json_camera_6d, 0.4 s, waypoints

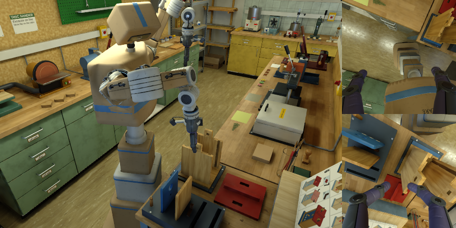R 99 131 954, 14 85 51, 14 -53 84, 34, tips 0 -25 146, 0 25 146. L 82 -272 1224, -1 86 51, -14 50 -85, 126, tips 0 75 146, 0 -74 147. Base. Camera 813, 1 -86 -51
{"right": {"position": [0.099, 0.131, 0.954], "rotation": [-0.980, 0.049, 0.194, 0.139, -0.529, 0.837], "gripper": 0.034, "thumb": [0.000, -0.025, 0.146], "index": [0.000, 0.025, 0.146]}, "left": {"position": [0.082, -0.272, 1.224], "rotation": [0.990, 0.076, -0.115, -0.138, 0.503, -0.854], "gripper": 0.126, "thumb": [0.000, 0.075, 0.146], "index": [0.000, -0.074, 0.147]}, "base": [0.000, 0.000, 0.000]}

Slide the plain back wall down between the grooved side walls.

{"right": {"position": [0.080, 0.176, 0.915], "rotation": [-0.939, 0.269, -0.213, -0.324, -0.490, 0.809], "gripper": 0.034, "thumb": [0.000, -0.025, 0.146], "index": [0.000, 0.025, 0.146]}, "left": {"position": [0.082, -0.272, 1.224], "rotation": [0.990, 0.076, -0.115, -0.137, 0.504, -0.853], "gripper": 0.126, "thumb": [0.000, 0.075, 0.146], "index": [0.000, -0.074, 0.147]}, "base": [0.000, 0.000, 0.000]}
